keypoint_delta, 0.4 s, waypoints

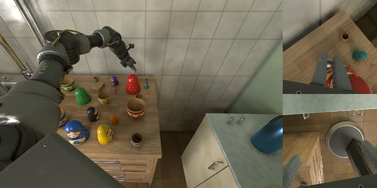R 363 262 56, 0 100 0, 14 0 -99, 110. L -51 443 730, 39 87 31, 62 0 -78, 11. Base. Head 31 43. Camera 564, 0 68 73, 100 0 0

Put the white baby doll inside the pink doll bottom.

R499500500 L584532513489500517500500499 B500500500
